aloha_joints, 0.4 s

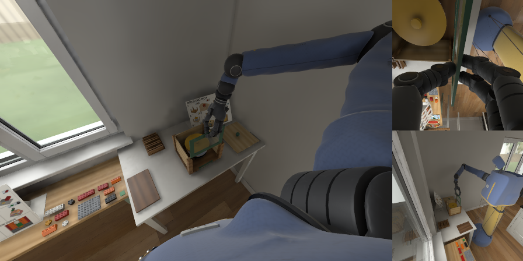R joints 114 65 -121 126 -63 18 -37, 558 -299 353, -12 33 -94, -98 -17 7, 1, tips 0 -13 176, 15 11 178, -15 10 178. Torso joints 919. Base. Head -23 47. Camera 129 -41 914, 62 -27 -74, -40 -92 0
[1.983, 1.129, -2.116, 2.205, -1.105, 0.311, -0.653, 0.01, 0.000, -0.013, 0.176, 0.015, 0.011, 0.178, -0.015, 0.010, 0.178, 0.919, 0.000, 0.000, 0.000, -0.406, 0.822]

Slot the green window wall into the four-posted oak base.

[1.965, 1.128, -2.120, 2.200, -1.094, 0.299, -0.678, 0.00, 0.000, 0.000, 0.171, 0.015, 0.002, 0.174, -0.015, -0.001, 0.173, 0.919, 0.000, 0.000, 0.000, -0.403, 0.820]
